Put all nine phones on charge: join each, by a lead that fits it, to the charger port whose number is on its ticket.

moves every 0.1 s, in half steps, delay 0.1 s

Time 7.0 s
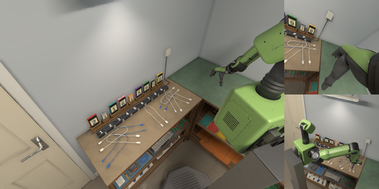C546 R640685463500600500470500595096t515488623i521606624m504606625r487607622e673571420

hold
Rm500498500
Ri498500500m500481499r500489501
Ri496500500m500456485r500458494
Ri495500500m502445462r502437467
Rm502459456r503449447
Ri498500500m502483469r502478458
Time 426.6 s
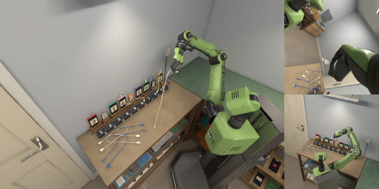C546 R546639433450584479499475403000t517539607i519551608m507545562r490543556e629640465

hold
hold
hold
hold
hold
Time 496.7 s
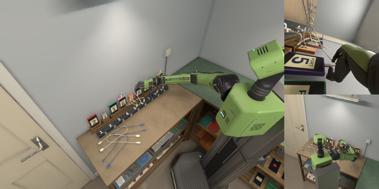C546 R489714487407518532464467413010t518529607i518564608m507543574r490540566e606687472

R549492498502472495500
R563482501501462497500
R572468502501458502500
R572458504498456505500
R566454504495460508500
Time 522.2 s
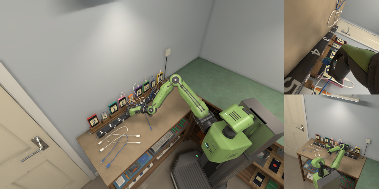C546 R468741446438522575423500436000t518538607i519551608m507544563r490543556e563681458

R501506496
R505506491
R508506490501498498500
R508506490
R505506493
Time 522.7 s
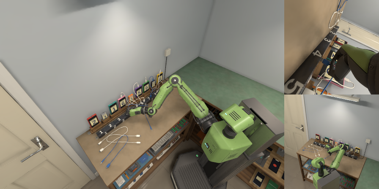C546 R469742445438522575423501436000t517538607i519551609m507544563r490543556e562681457

R500508494
R500508494
hold
hold
hold
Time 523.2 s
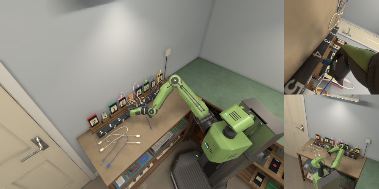C546 R470743445438522575423501436000t517538607i519552609m507544563r490543556e561680457

hold
hold
R501510498
R501514498499500497500
R501518496
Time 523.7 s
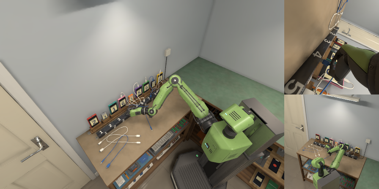C546 R470743445438522575423501436000t517539607i519552609m507544563r490543556e561680457

R501522496497500497500
R500524496498500495500
R499524497
R501524496
R500528496
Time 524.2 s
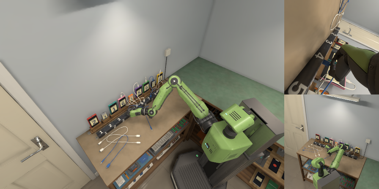C546 R470745444439523576423501437000t515539607i519552609m507544563r490543556e560680455

R499530497498500495500t506522485i505479482m500501499
R499532497
R495504502500500500500
hold
hold
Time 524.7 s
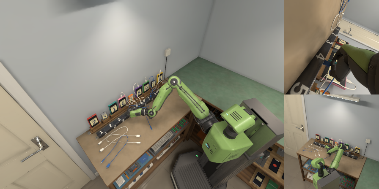C546 R470745444439523576422501437000t513539607i519552609m507545562r490543556e559680455

hold
hold
hold
hold
R498512499
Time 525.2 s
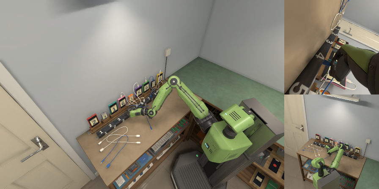C546 R469745445439522576422501437000t513539607i519552609m507545562r490543556e559680455

R498516499500500496500
hold
hold
R498512499499500497500
R498508499501500498500
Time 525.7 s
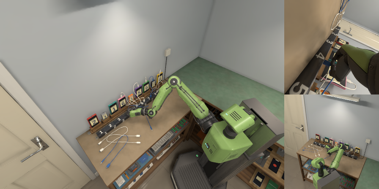C546 R469745445439522576422501438000t513539607i519552609m507545562r490543556e559680455

R498506499t506515490i503486488m500499503r500499502
Rt505503497i501500496m500499506r500498506
Rt504493500i499511499m500497509r500499507
Rt504490501i498512499m499499508r500499506
Rt503489502i498512500m499500506r500499505
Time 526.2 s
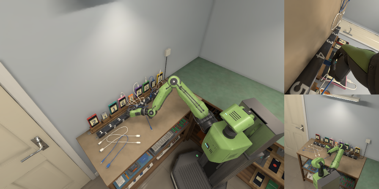C546 R469745445439522576422501437000t517536606i519557607m507543570r490541562e559681455

Rt502493501i499507500m500500502
Ri500501501m500500501
R501498498500500500500t501500500i500498501
R505496493t499502499
R513496488
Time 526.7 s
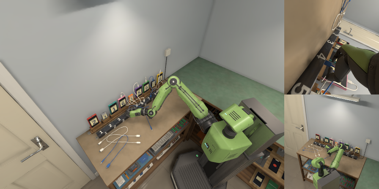C546 R469746445439523576422501437011t518528607i518565608m506543574r490540566e559681455

R527494480499498502500t499502500
R539492470
R552482465500498504500
R562470462502498507500
R563458464501498509500
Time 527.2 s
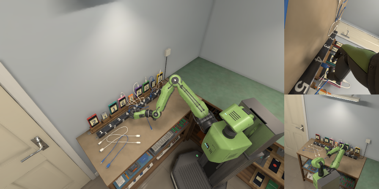C546 R480742437437521575423499436009t517530607i518564608m506543574r490540566e564680459

R555454468503498510500
R533468481502500507500
R512488492501500503500
hold
hold
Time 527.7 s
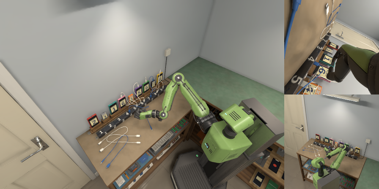C546 R488736433435517574424496435009t517530607i518564608m506543574r490540566e568681462

hold
hold
E492500
E469501
E436502
E402503
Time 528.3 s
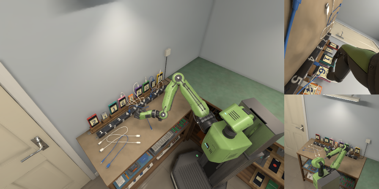C546 R488736433435517574424496435009t517530607i518564608m506543574r490540566e568680462

E379504
E371505
E382504
E409503
E445502
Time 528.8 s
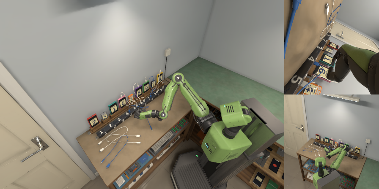C546 R488736433435517574424496435009t517530607i518564608m506543574r490540566e568680462

hold
hold
hold
hold
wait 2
R500496500
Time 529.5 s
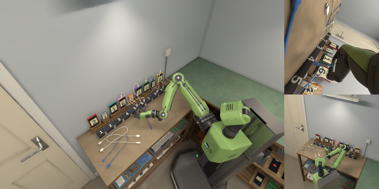C546 R488736433435517574424496435009t517530607i518564608m506543574r490540566e568680462

R500486500e499486498
R502470499e497466497
R501454497e498452496
R501448497e500452500
R500452500e499452498
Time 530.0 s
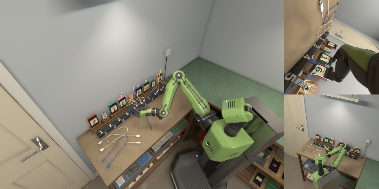C546 R488728433435517574424496435009t517530607i518564608m506543574r490540566e568673462

R500464500e497460497
R500482500
hold
hold
hold
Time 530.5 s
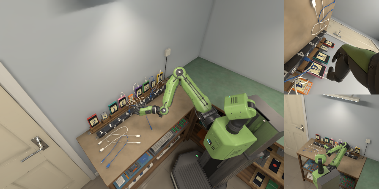C546 R488723433435517574424496435009t517530607i518564608m506543574r490540566e568668462

hold
R499498498
B500500490
B500500473
R501500502 B500500455
R504498505 B500500448
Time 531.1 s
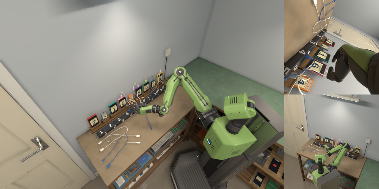C546 R490723437437517576422496437009t517530607i518564608m506543574r490540566e571668464

B500500452
B500500468
R498500497
R497502495
hold
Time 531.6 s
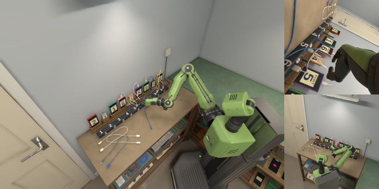C546 R502723456448517584415496448009t517530607i518564608m506543574r490540566e585668472

hold
hold
R503506491487498502500t500501500i500498500
R505514478471494503500t500501499i500497499
R506522465454490504500t501505497i501494497m500501498r500500498
